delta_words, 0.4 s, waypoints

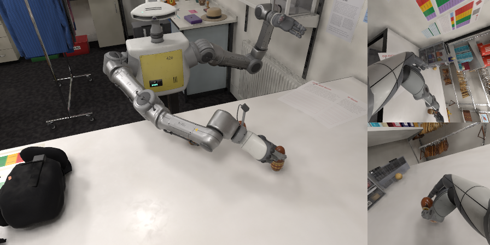R 299 680 703, 77 57 27, 33 1 -95, 21, tips 14 23 134, 16 71 135, 7 48 68, -11 46 60. L 481 444 1300, -12 -9 -99, -91 -39 15, 104, tips 9 10 133, 25 -112 135, 6 -113 135, -11 -113 131. Base. Camera 1715, -3 60 80, 100 5 0

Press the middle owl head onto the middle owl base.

R down 21 away 1 close 14t498520495i503480494r500499501 L away 1 tipaway 0 B500500500
